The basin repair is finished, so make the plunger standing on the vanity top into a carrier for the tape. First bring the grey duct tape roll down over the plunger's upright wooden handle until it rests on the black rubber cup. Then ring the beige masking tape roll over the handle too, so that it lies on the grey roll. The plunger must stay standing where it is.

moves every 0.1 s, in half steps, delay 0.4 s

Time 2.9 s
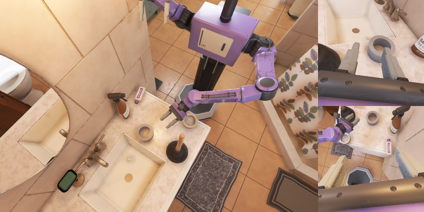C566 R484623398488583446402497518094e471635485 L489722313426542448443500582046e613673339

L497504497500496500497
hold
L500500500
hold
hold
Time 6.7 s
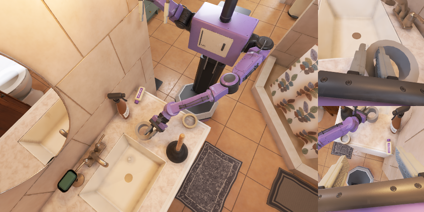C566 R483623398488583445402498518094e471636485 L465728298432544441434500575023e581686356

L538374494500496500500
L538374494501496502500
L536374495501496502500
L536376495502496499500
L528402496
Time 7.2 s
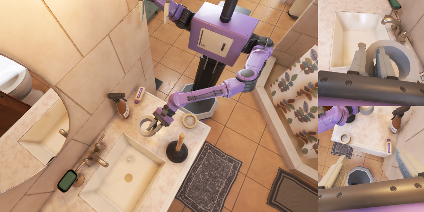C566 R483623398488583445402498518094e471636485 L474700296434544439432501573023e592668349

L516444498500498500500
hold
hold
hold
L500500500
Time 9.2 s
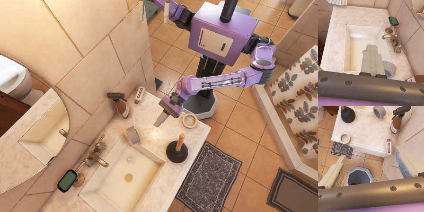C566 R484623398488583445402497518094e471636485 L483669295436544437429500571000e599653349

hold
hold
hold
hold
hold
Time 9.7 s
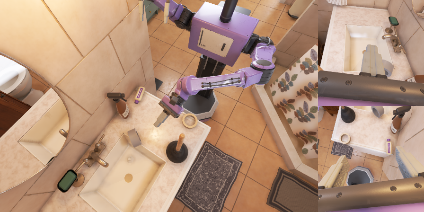C566 R484623398488583445402497518094e471636485 L483669295436544437429500571000e599653349

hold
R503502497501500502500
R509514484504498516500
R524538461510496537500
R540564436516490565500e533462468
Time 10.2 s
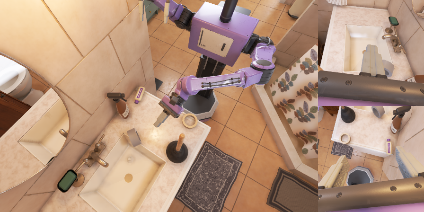C566 R484623398488583445402497518094e471636485 L483669295436544437429500571000e599653349

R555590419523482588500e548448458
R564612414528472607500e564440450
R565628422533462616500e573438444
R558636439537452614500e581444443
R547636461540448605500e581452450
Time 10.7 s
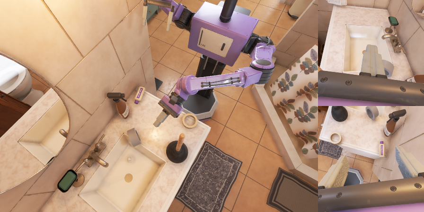C566 R486627394477583448403483516094e473632481 L483669296436544436429500571000e599653349

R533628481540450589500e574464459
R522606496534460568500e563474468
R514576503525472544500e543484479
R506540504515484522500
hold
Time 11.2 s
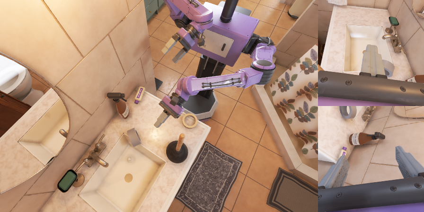C566 R500658375427548451459412475094e490619469 L483669295436544437429500571000e599653349

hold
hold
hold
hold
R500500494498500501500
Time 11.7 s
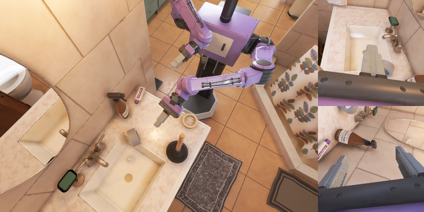C566 R503674375425532443498411454094e500615464 L483669295436544437429500571000e599653349

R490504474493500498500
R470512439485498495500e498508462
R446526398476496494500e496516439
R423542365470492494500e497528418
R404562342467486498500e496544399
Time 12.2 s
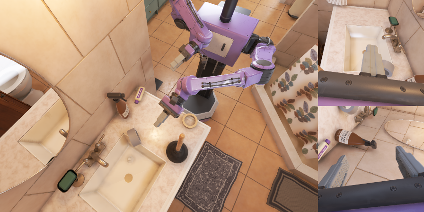C566 R503673374425532442498411454094e500615464 L483669295436544437429500571000e599653349

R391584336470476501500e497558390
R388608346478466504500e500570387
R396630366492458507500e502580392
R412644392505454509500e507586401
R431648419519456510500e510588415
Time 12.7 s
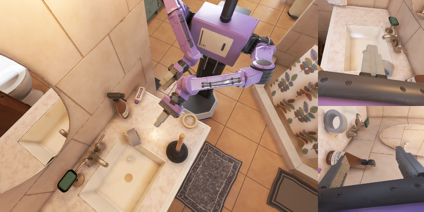C566 R487682347429521433496404473094e499620449 L483669295436544437429500571000e599653349

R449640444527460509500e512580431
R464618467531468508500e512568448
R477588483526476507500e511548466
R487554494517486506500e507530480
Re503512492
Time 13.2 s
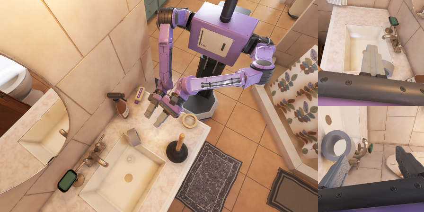C566 R466713319452518414510404474094e500639424 L483670295436544437429500571000e599653349

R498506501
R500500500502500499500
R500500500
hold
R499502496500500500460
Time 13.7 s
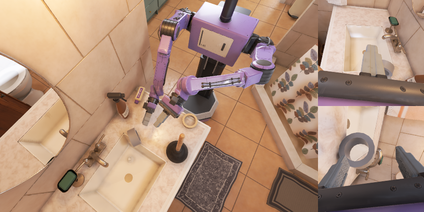C566 R462728316463529412518409462094e502649416 L483669295436544437429500571000e599653349

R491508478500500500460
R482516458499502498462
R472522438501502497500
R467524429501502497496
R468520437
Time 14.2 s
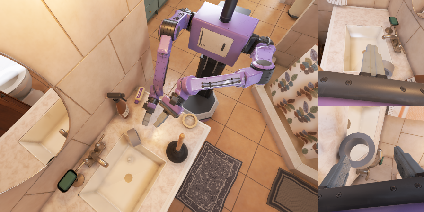C566 R461729315464530412518409462073e502650416 L483669295436544437429500571000e599653349

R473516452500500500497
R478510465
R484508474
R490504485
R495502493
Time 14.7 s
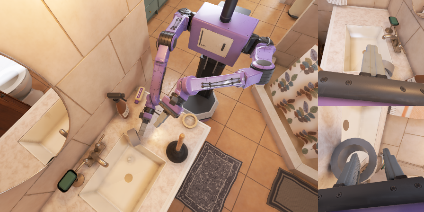C566 R455733302463531412517409461047e499664412 L483670295436544437429500571000e599653349

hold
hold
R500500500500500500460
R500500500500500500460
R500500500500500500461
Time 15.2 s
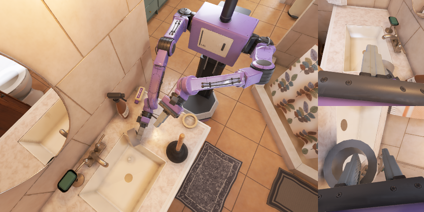C566 R452735297463531412517409461044e497673411 L483669295436544437429500571000e599653349

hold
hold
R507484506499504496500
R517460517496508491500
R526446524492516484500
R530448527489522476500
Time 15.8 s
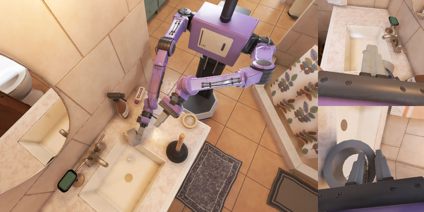C566 R452735297463531412517409461021e497673411 L483669295436544437429500571000e599653349

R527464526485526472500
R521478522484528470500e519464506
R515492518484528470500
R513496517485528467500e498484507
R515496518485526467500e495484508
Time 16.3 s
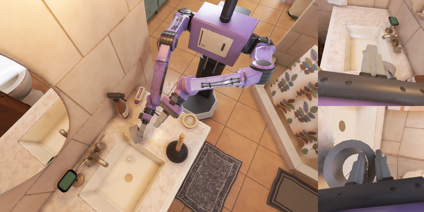C566 R456728300459531414504407464021e501662412 L483669295436544437429500571000e599653349

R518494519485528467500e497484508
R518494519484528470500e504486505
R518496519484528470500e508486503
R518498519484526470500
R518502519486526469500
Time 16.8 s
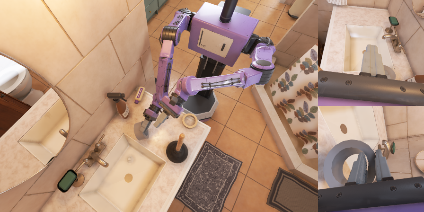C566 R460725305449533421473406478021e503655413 L483670295436544437429500571000e599653349

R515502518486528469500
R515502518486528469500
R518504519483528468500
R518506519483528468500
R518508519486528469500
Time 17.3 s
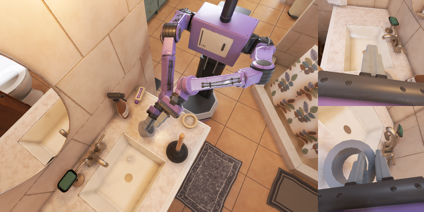C566 R464725309441538429448415498021e504652414 L483669295436544437429500571000e599653349

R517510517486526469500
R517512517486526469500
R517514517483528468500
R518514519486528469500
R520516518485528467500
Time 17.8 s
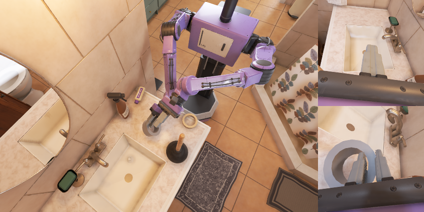C566 R468726313436546438430432522021e503651415 L483669295436544437429500571000e599653349

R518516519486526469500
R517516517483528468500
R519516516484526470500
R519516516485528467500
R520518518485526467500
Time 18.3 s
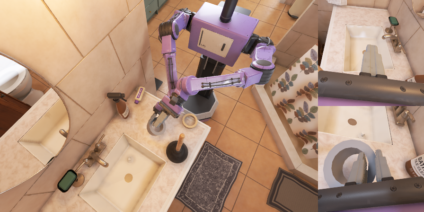C566 R472730317437555446423456545021e501651416 L483669295436544437429500571000e599653349

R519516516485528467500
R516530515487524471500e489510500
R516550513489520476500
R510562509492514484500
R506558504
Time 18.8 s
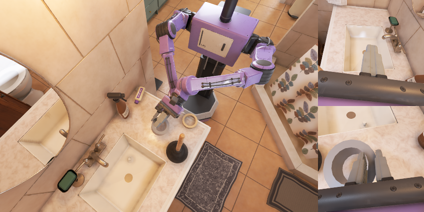C566 R476734321441565452427482566021e497652417 L483669295436544437429500571000e599653349

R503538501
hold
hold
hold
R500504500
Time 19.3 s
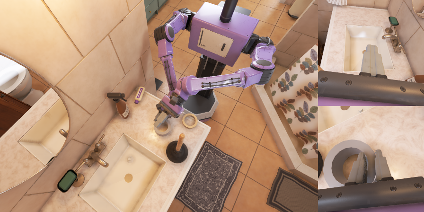C566 R479743324446571455436500577021e495658416 L483669295436544437429500571000e599653349

R500504500500500500512
hold
hold
R506486504
R516462513 L501498502500500500510
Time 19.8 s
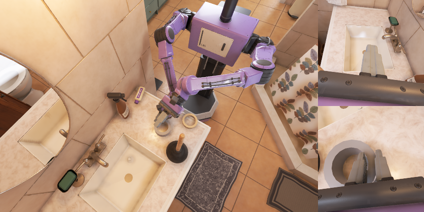C566 R479746324445570455436500577021e495659415 L483669295436544437429500571000e599653349

R535444531 L507516506501504497508
R556438552 L516542513502508495510
R557448577498504505500 L527576520505514492500
R545462596492510514500 L536602527508518488516
R524478613489516521500e542434525 L541618529510522488500
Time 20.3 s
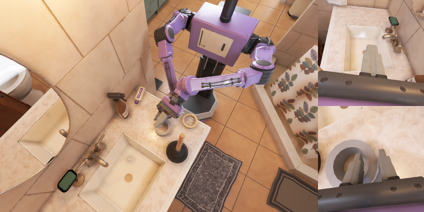C566 R480746324445570455436500577033e495657416 L483670295436544437429500571000e599653349

R508486621484520525500e552442519 L541624534510522488508
R498488625482522526500 L541624534510522486500
R494488626483522528500 L541624534510522486509
R495488615484520525500 L543624533511524485500
R496490598487518522500 L543624533511524485505
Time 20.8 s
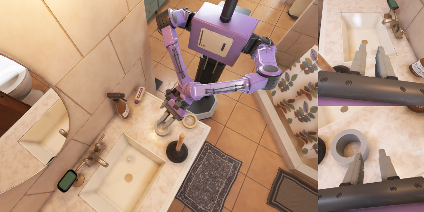C566 R491734342439564454439500580033e499640423 L489687300433551446438501578022e608658344

R497494565491512516500 L539614530510522486500
R498498533 L531596527507518489500
R498500511 L522564517506512493500
L511532511
hold
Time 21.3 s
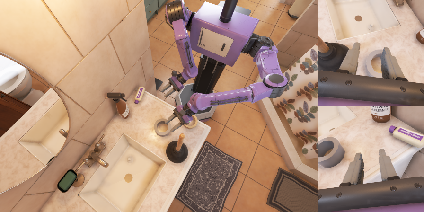C566 R491731369422545457452501588033e511632425 L499716308431562463453501588044e619667339

hold
hold
hold
hold
L485512495
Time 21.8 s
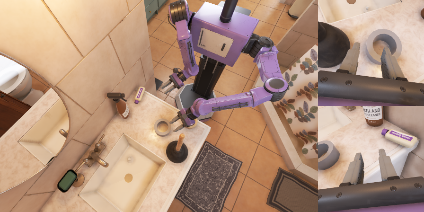C566 R490730373419541458454500589033e513632425 L503730311431567471461500592044e622672338

L470528488
L455548483
L447556479500500500496
L452556482
L463548486498500501496
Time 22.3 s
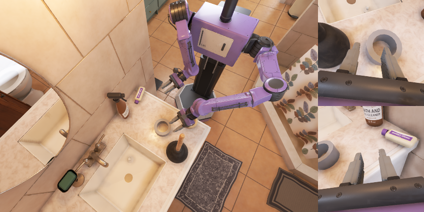C566 R491730373419541459455500589033e513632425 L502731311431567471461500592044e621672338

L474540488
L482532492
L489520493
L495508498
hold
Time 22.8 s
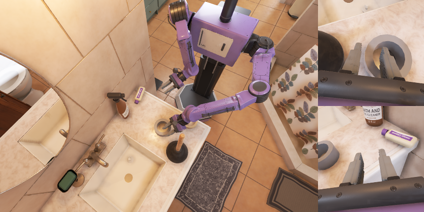C566 R490731373419541459455500589033e513632425 L492743307431567471461500592038e609680340

hold
hold
L500500500500500500462
hold
hold
hold
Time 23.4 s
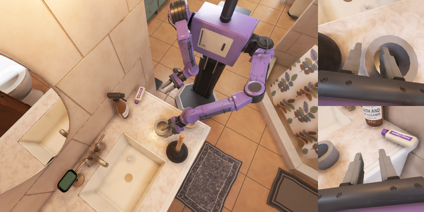C566 R490730373419541459455500589033e513632425 L490746306431567471461500592038e605684341

L500486500
L500460500
L504424499500498500500
L510394498500496500500
L520380497502492499500
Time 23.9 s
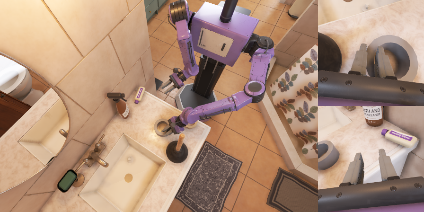C566 R490730373419541459455500589033e513632425 L490746306431567471461500592020e605684341

L528376494502490499500
L532376490500488500500
L534376489500486500500
L534376489500486500500
L536376488501486502500
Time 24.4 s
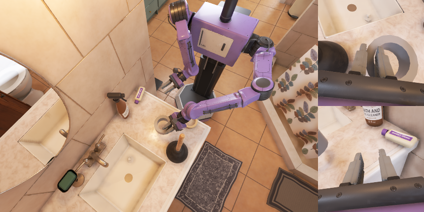C566 R490730373419541459455500589033e513632425 L492726305433567469458500591020e609674340

L536376488500486500500
L538376488500484500500
L536376488502484499500
L536376488501486502500
L536376488501486502500
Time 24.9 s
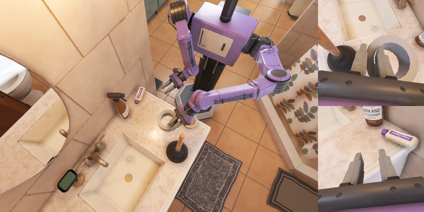C566 R490730373419541459455500589033e513632425 L500698302436567462449500586020e617660341

L538376488500486500500
L537378490500484500500
L537378490500484500500
L535378491500486500500
L536378488500486500500
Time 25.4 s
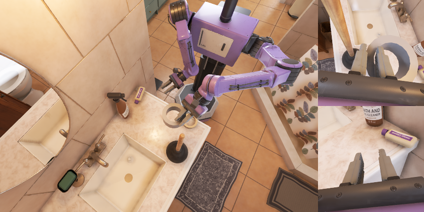C566 R490730373419541459455500589033e513632425 L509670299441567455439500580020e621648345

L535388491500486500500
L529404491500488500500
L519434495500492500500
L509466496
L504488499499498503500
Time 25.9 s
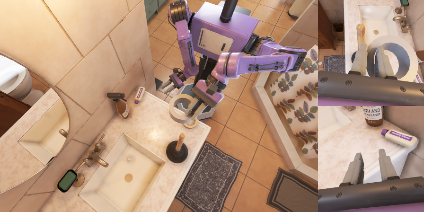C566 R490730373419541459455500589033e513632425 L517644297446567449431500573020e620637352

hold
hold
L501500502
hold
L497500486498500501500
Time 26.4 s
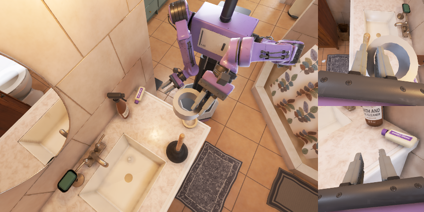C566 R490730373419541459455500589033e513632425 L521631296449567446427500568020e616633357

L494498457494500507500
L490498429489500511500
L491498414486500514500
L490500412483500513500
L490500416483500513500
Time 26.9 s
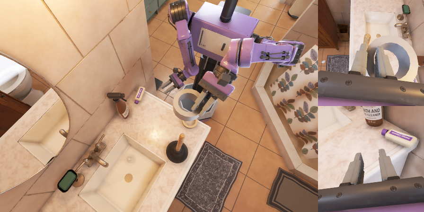C566 R490730374419541459455500589033e513632425 L521631294449566445427500568020e616633357

L491510431487500511500
L492524450491500510500
L495542470494500507500
L499552485
L502570495500500500500
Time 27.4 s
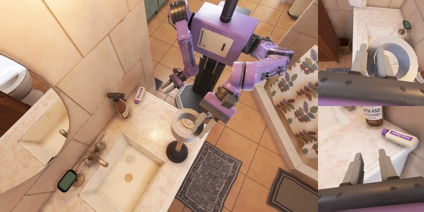C566 R490730373419541459455500589033e513632425 L518631275443555439427501568020e610639354

L501592502503500497500
L499614503506500493500
L496626501510500492500
L496630500510500492500
L496632501510500492500
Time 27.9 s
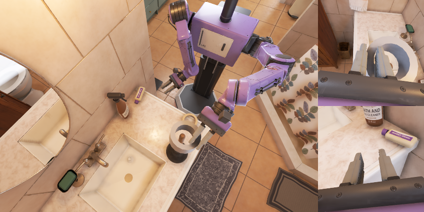C566 R490730373419541459455500589033e513632425 L517643269442551437427501568020e613644349

L498632501510500492500
L499630503510502492500
L499630503508502493500
L500630500508500493500
L498630501509500495500
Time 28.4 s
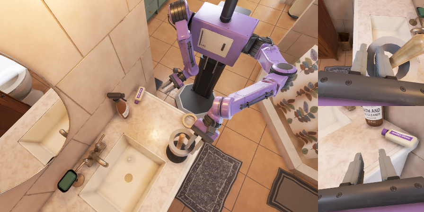C566 R490731373419541459455500589033e513632425 L516673269445559440427501568020e619652344

L498628501507500495500
L497624503505500496500
L500614504
L500594504
L499568503
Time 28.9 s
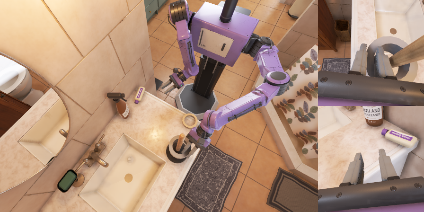C566 R490730373419541459455500589033e513632425 L516704269449566445427501568020e618663340

L499540503
hold
hold
hold
hold
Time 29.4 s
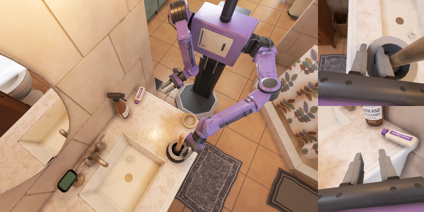C566 R490730373419541459455500589033e513632425 L516726269450567446427501568020e616672338

L503502501501500497510
L503502501499500498503
hold
hold
hold
hold
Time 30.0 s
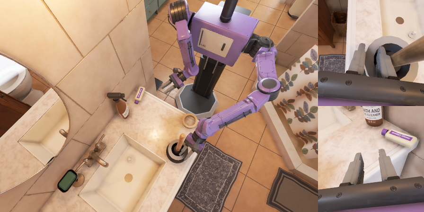C566 R490730373419541459455500589033e513632425 L516728269450567446427500568030e616674338

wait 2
L508476510
L519452523
L540438545
L557446566502502499500
L565472587502508499500
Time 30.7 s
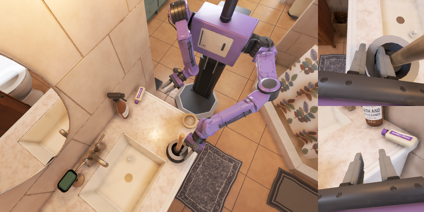C566 R490730373419541459455500589033e513632425 L516728269450567445427501568023e616673338

L565504597500512500500
L558532602501518502500
L552544604501520502515
L549550606501522502500
L549550607500520500500
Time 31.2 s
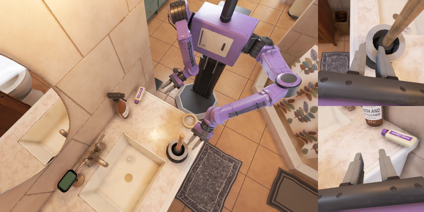C566 R490730373419541459455500589033e513632425 L525717280449567446428501569023e631665338

L549550607500520500500
L548548604501520502500
L541544591503520501500
L532536573503516501500
L520522546
